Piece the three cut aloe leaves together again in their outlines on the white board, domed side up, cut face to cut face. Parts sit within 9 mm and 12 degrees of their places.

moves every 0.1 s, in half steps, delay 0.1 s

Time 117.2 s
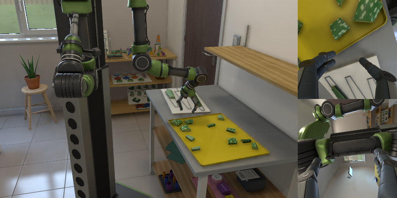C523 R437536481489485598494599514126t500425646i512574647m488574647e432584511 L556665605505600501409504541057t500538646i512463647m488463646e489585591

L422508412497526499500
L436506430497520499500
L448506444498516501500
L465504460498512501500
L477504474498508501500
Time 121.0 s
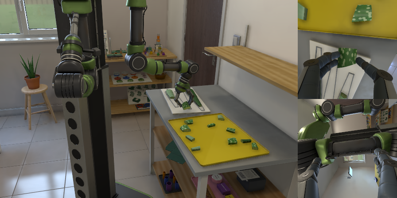C523 R437536481490485598494599514126t500425646i512574647m488574647e432584511 L555660619520598507408521466039t500529645i512474646m488470647e481585588

L496500608491402500500
L491500602488402502500
L485502596485402506500
L482504591483402507500
L485506587483402507500
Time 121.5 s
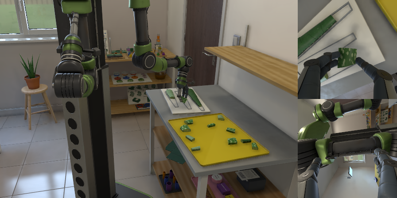C523 R437536481490486598494599514126t500425646i512574647m488574647e432584511 L554660643511599511458514411038t500528645i512475646m488470647e492585594

L487504586485402506500
L490504587485402506500
L491504586487402505500
L498504590488400502500
L501502592492400502500
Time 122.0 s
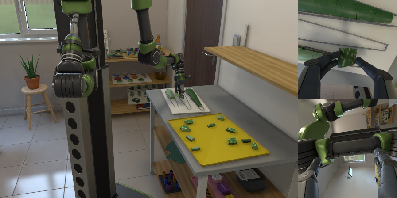C523 R437536481490486598494599514126t500425646i512574647m488574647e432584511 L552662662501600503531502405038t500528645i512475646m488471647e499583607

L506500596496400500500
L509498599498400501500
L512500600500400500500
L512504600500402500500
L513508593502408499500
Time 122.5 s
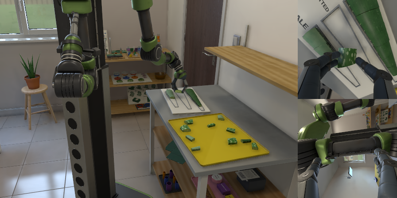C523 R437536481490486598494599514126t500425646i512574647m488574647e432584511 L554662684500600499588500453038t500528645i512475646m488471647e502580618

L512510587502416499500
L511512571503430501500
L508512557503444501500
L504510538503462501500i500502500m500507499
L502506526502474499500
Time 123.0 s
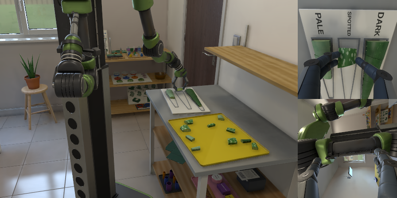C523 R437536481490486598494599514126t500425646i512574647m488574647e432584511 L556665701500600499600500508038t500528645i512475646m488471647e505576627

hold
hold
hold
hold
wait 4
L499498494500496500500
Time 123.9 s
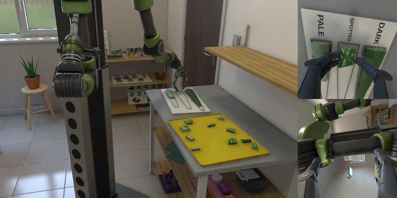C523 R437536481490486598494599514126t500425646i512574647m488574647e432584511 L557666703500600500599500516037t500528645i512475646m488471647e506575629

L500498491500494500500
L499508494
L499518498
L499526503
L498526505
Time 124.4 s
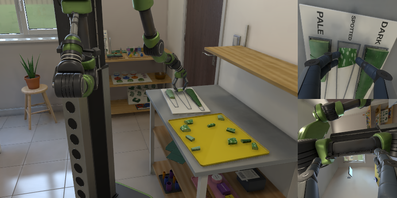C523 R437536481490486598494599514126t500425646i512574647m488574647e432584511 L557668702500600499598500519037t500528645i512475646m488471647e506575629

L498520505
L496516502501500502500t500496500m500503500
L496514500t500497500i500502501m500501500
L496514500t500499500i500500501m500499500
Lt500500499i500498501m500498500
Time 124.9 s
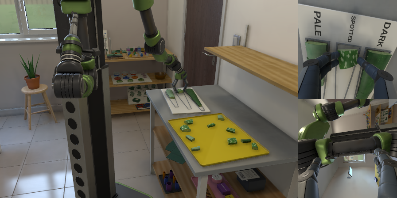C523 R437536480490485598494599514126t500425646i512574647m488574647e432584511 L557671703499600500598501519042t500532646i512474645m488472647e508573632

L498506501t500501499i500497501m500496500
L497488499t500502499i500496501m500495500
L501468493t500506500i500489502m500492500
L513452468499502498500t500507500i500488501
L528446438501504497500t500496501i500503501m500505500
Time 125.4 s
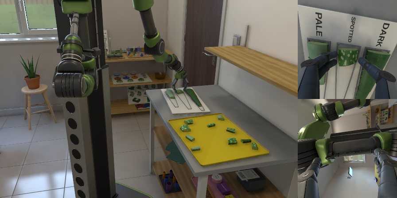C523 R437536481490486598494599514126t500425646i512574647m488574647e432584511 L557668703499600500598501519053t500537645i512466646m488466647e507574630

L547460401499508498500t500494500i500505500m500505500
L559476376500510500500t500490500i500505500m500505500
L567490362500510500500t500495500i500505500m500504500
L571496356500510500500t500499500i500502500m500502500
L571498356499512498500t500496499i500506499m500505499
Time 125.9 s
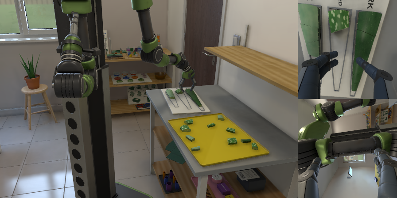C523 R437536481490486598494599514126t500425646i512574647m488574647e432584511 L569662679499600500599500513042t500530646i512470647m488471647e503581612

L571500356499512498500t500498500i500501500m500501500
L571500356499512498500t500495499i500503499m500503499
L571500356499510498500t500500501i500501500m500500501
L571498356499510498500t500501500
L569498357500510500500m500499500
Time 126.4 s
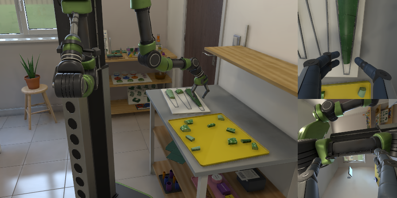C523 R437536481489486598494599514126t500425646i512574647m488574647e432584511 L585662648500600501600500504036t500527645i512473646m488473647e500584599

L569498357498512501500t500501500
L570502359497512499500
L566508368499510498500
L559514381499510498500i500499500
L548518402
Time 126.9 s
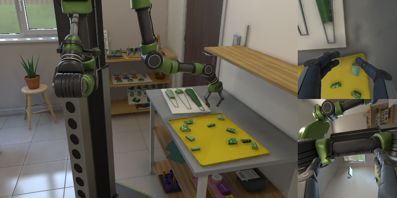C523 R437536481490486598494599514126t500425646i512574647m488574647e432584511 L601663617499600501600501496038t500528645i512474646m488473646e503584595

L538520423497506499500
L526518446
L515514465499504498500
hold
hold
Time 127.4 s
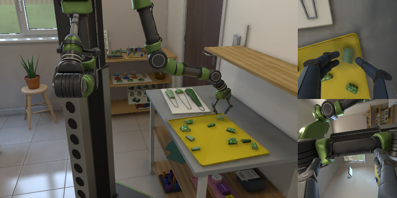C523 R437536481490486598494599514126t500425646i512574647m488574647e432584511 L608667603500600500600500492038t500528645i512473646m488473646e510583594

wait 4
L498500501
hold
hold
hold
L498514501
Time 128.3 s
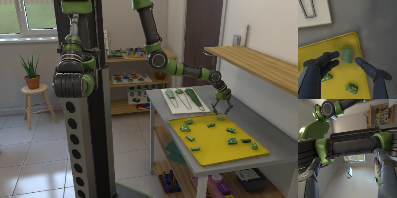C523 R437536481490486598494599514126t500425646i512574647m488574647e432584511 L608667602500600500600500492038t500528645i512473646m488473646e510583593

L498530501t500496500i500504500m500504500
L498538501t500495500
L498532501t500495500i500504500m500504500
L498522501t500495500i500504500m500504500
L498512501500500500500t500495500i500504500m500504500
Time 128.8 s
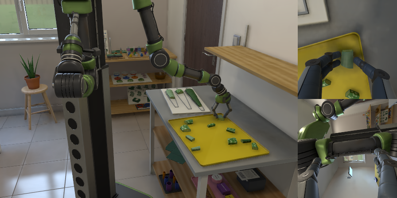C523 R437536481490486598494599514126t500425646i512574647m488574647e432584511 L608673603500600500600500492030t500523645i512477646m488477646e513582594

L497506499t500501500i500504500m500501500
Lt500498499i500501500m500501500
Lt500495498i500503499m500504499
L497498499
L498482501
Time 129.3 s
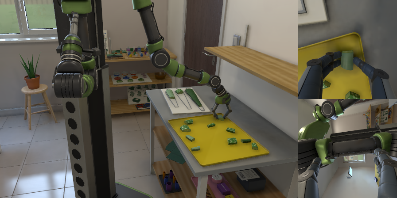C523 R437536481490485598494599514126t500425646i512574647m488574647e432584511 L608674603500600500600500492026t500522645i512478646m488478646e513582594

L495464503500502500500i500503499
L483442516500518500500
L467436531500540500500
L447444550498564501500
L433462562498584501500
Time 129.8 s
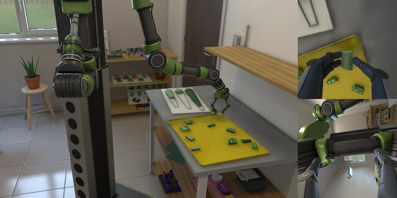C523 R437536481490485598494599514126t500425646i512574647m488574647e432584511 L605665606500600500597500478025t500521645i512479646m488479646e508583594

L426480571499596498500
L427492575499600498500
L427498575499600498500
L425498576500600500500
L423498577500600500500
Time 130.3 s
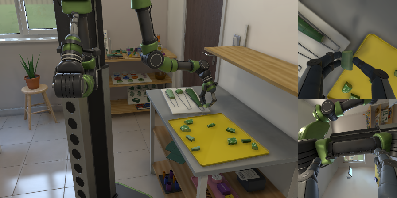C523 R437536481490486598494599514126t500425646i512574647m488574647e432584511 L589662621500600500559500419024t500520645i512479646m488479646e504584598

L425498580503600501500
L430498585506600499500
L435496591510600497500
L440494595513600495500
L443494598516598496500
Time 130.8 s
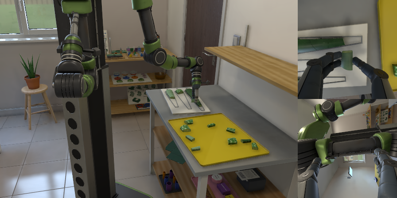C523 R437536481490486598494599514126t500425646i512574647m488574647e432584511 L574661640504600503486503401024t500520645i512479646m488479646e507582605

L447494596519598497500
L447496592521598498500
L434500580516598505500
L419506565509596513500
L406512545498588522500
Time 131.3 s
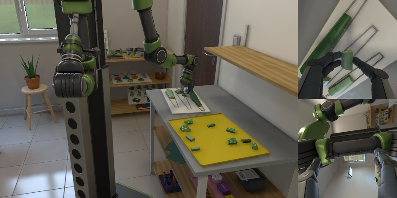C523 R437536481490486598494599514126t500425646i512574647m488574647e432584511 L561661659512599508423514437024t500520645i512479646m488479646e508581609

L405518530493580524500
L418518525492566520500
L436518525496554514500
L458512522499540507500
L473508517500528504500t500497500i500503499m500504499
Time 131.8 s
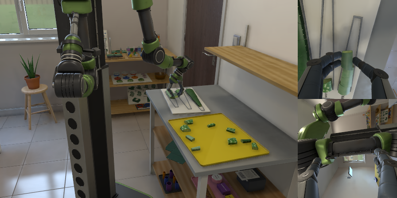C523 R437536481490486598494599514126t500425646i512574647m488574647e432584511 L544665666501600499401501485024t500520645i512479646m488479646e505582609

L487504509
hold
hold
hold
L498510501
L498522501
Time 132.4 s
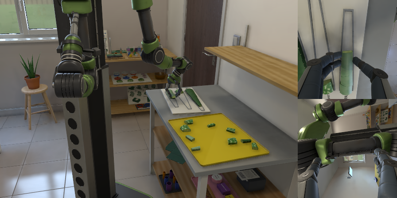C523 R437536481490486598494599514126t500425646i512574647m488574647e432584511 L542666667500600500400500494024t500520645i512479646m488479646e505582609

L497530504502498499500
L498528505
L498520505
L499512503m500503499
L498506501t500499500i500501500m500501500
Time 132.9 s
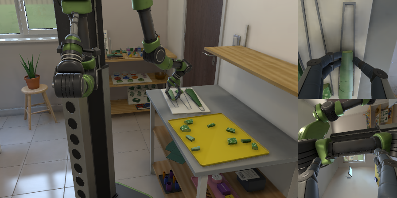C523 R437536481490486598494599514126t500425646i512574647m488574647e432584511 L542671668500600500400500493024t500520645i512479646m488479646e506581611

L497504499t500501500i500499500m500499500
L497502499t500502500i500498500m500497500
L497498499t500503500i500496500m500496500
L499482498t500504499i500495500m500494500
L499464494500504500500t500506500i500493501m500493501
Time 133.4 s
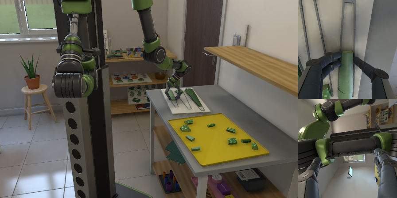C523 R437536481490486598494599514126t500425646i512574647m488574647e432584511 L541672668500600501400500493028t500523646i512478646m488478646e506581611

L502450470500520500500i500496501m500496501
L504446435500540500500t500499501i500502501m500502501
L509460393500564500500t500496500i500503500m500503500
L512476365500582500500t500497500m500503500
L512492347500594500500t500497499i500503499m500503499
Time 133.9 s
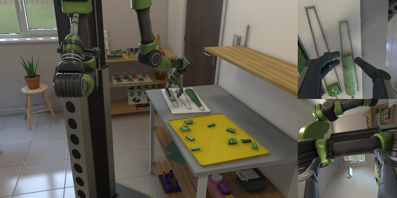C523 R437536481490486598494599514126t500425646i512574647m488574647e432584511 L543663659500600501401500513034t500526646i512475647m488475647e499584600

L511498342498598501500t500500499i500501500m500501500
L511500342498598501500t500501500
L514500343497598499500t500501500
L513502341497598499500
L513502341497598499500
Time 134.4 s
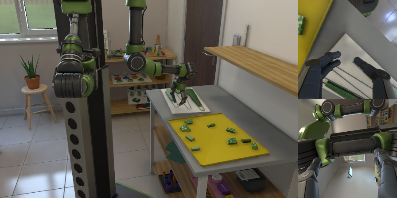C523 R437536480489485598494599514126t500425646i512574647m488574647e432584511 L546662625499600501435499576031t500525645i512476646m488476647e478585588

L513502341497598499500
L514500343497598499500
L516500342497598499500
L515500340497598499500
L515502340496598500500
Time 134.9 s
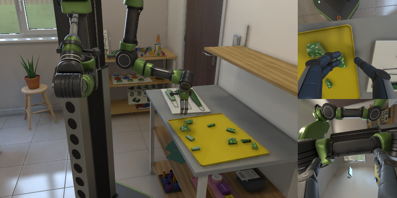C523 R437536481489485598494599514126t500425646i512574647m488574647e432584511 L549662590500600502504498600031t500525645i512476647m488476647e470583596

L514504343496598500500
L514510352496590500500
L513516366498582501500
L511520388498568501500
L508524412498554501500
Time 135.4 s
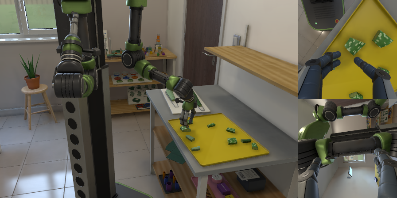C523 R437536481490485598494599514126t500425646i512574647m488574647e432584511 L553663557500600501568499573031t500525645i512476647m488476647e479584599

L504520439496536500500
L504514460496524500500
L501508481
hold
L499500498500502500500
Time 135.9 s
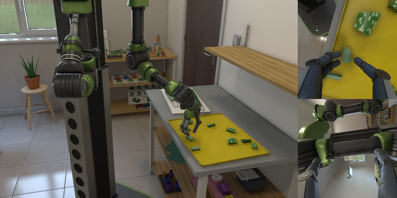C523 R437536480490485598494599514126t500425646i512574647m488574647e432584511 L554667544500600500586500551031t500525645i512476647m488476647e484585595

hold
hold
L499516503500498500500
L499530503t500497500i500504500m500504500
L499536503t500496500i500505500m500505500
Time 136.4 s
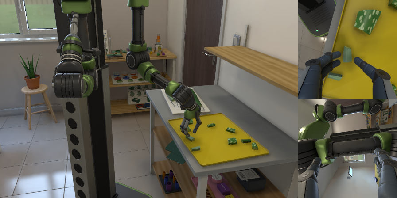C523 R437536480490485598494599514126t500425646i512574647m488574647e432584511 L554668543500600500586500550031t500525645i512476647m488476647e484585595

L498532501499498498500i500505500m500505500
L498522501t500496500i500505500m500505500
L498514501t500496500i500505500m500505500
Lt500501500i500502500m500505500
Lt500498499i500502499m500502499
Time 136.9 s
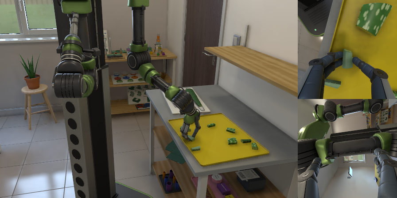C523 R437536480490485598494599514126t500425646i512574647m488574647e432584511 L554674543500600500586500551021t500520645i512482647m488482647e486585593

Lt500495498i500503498m500504498
L501500502m500502499
L501484502i500503499m500503499
L498464505500498500500
L497444524500484500500
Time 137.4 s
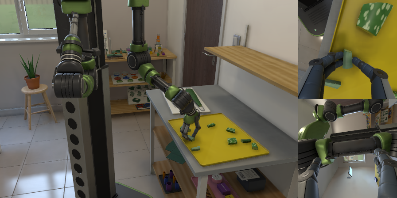C523 R437536480490485598494599514126t500425646i512574647m488574647e432584511 L554674543500600500586500551019t500519645i512483646m488483646e486585594

L492434549500468500500
L490444587500442500500
L488464617500422500500
L487484638500408500500
L486494645501404502500
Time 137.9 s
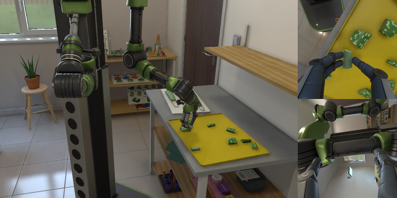C523 R437536480490485598494599514126t500425646i512574647m488574647e432584511 L553662556500600500567500575018t500519644i512483646m488483646e479584599

L485498646501402502500
L485500646503402501500
L485500646503400501500
L485500646503400501500
L485500646502400499500
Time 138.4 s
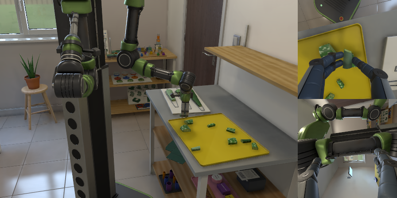C523 R437536481490485598494599514126t500425646i512574647m488574647e432584511 L550662588500600499499501600018t500519644i512483646m488483646e471583596

L486500648503402501500
L486500648503402501500
L486500648503402501500
L486502648503402501500
L486502645503402501500
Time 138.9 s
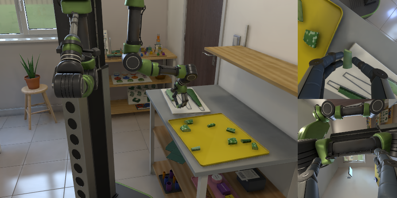C523 R437536481490485598494599514126t500425646i512574647m488574647e432584511 L547662620500600499431501572018t500519644i512483646m488483646e478585588

L486506636503410501500
L488510622503418501500
L489514603501432502500
L491516582501446502500
L492512558501462502500
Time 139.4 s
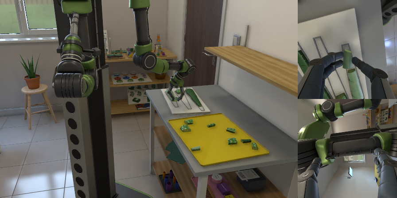C523 R437536481490486598494599514126t500425646i512574647m488574647e432584511 L544664648501600500401501514018t500519644i512483646m488483646e495585596

L495508537503474501500
L497504520
hold
hold
hold
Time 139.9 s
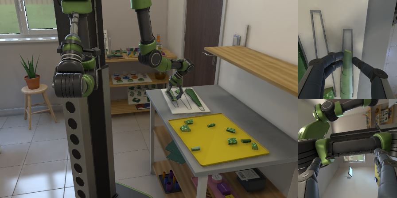C523 R437536481490486598494599514126t500425646i512574647m488574647e432584511 L543666657500600500400500495018t500519644i512483646m488483646e500584602

L498510501500498500500
L498522501500496500500
L497528504
L498528505
L497522504
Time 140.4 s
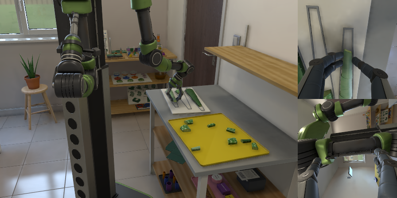C523 R437536481490486598494599514126t500425646i512574647m488574647e432584511 L543669657500600500400500493018t500519644i512483646m488483646e502583603

L496514502t500497500i500502500
L498506501t500499500i500501500m500501500
Lt500501500i500499500m500499500
Lt500502500i500497500m500497500
L500498500t500503500i500496500m500496500
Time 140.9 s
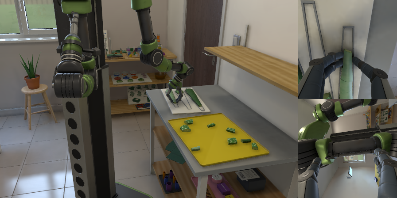C523 R437536481490486598494599514126t500425646i512574647m488574647e432584511 L543672658500600500400500493020t500520645i512483646m488483646e503583604

L500482500t500504499i500495500m500495500
L499464494
L501448468500510500500t500502500i500496500m500496500
L506446434500520500500t500498501i500501501m500501501
L514460393501534497500t500500501i500501500m500501500
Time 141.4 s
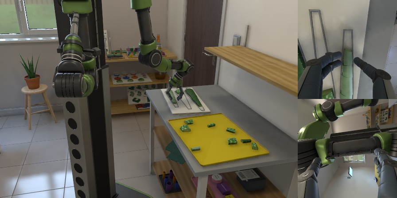C523 R437536481490486598494599514126t500425646i512574647m488574647e432584511 L543666655500600500400500496029t500524644i512477646m488478646e500584602

L518476364502542495500t500499501i500502501m500502501
L523490347502548495500t500499500i500501500m500501500
L526496344502550495500t500495499i500504499m500504499
L528498343501550493500t500499500i500501500m500501500
L529498342498548492500t500496499i500503499m500503499
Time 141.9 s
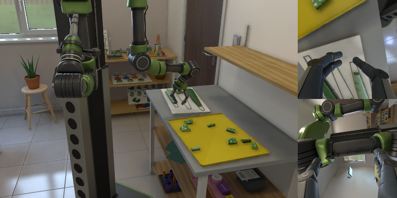C523 R437536480489485598494599514126t500425646i512574647m488574647e432584511 L549661624503600502404502529023t500521645i512480646m488481646e487585590

L529498342495546491500t500501501i500499501m500499501
L530498344495546491500
L530498344495546491500
L529498342495544491500
L527498341494544492500
